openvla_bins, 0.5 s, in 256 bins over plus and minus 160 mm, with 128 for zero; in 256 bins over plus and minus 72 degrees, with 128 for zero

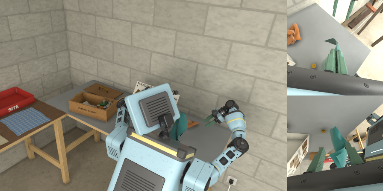R 442 196 1608, -74 59 33, -1 48 -88, 50. L 243 123 1573, 67 65 36, 1 48 -88, 2. Base. Camera 1137, 6 -88 -48

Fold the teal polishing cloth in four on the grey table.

128 128 128 128 128 128 117 128 128 128 128 128 128 7 128 128 128
